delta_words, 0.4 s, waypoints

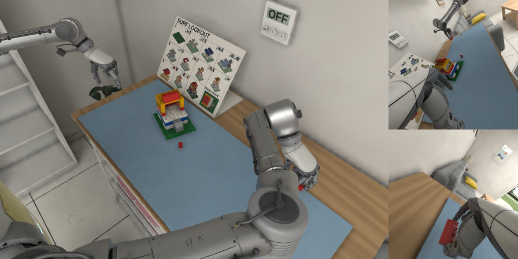R 324 701 452, 0 100 0, 62 0 -79, 37, tips 13 15 134, 16 88 135, 7 47 71, -11 45 62. L -346 640 858, 0 100 0, -95 0 30, 52, tips 11 -4 134, 16 -97 135, 7 -47 80, -11 -43 71. Base. Camera 1585, 0 73 69, 100 0 0

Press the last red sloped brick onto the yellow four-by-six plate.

R left 79 up 33 away 67 ccw 14 close 14t502532493i503469493m500501497r500502498 L left 1 up 1 away 1 open 1t500501500i500500500m499500499r500500500 B500500500
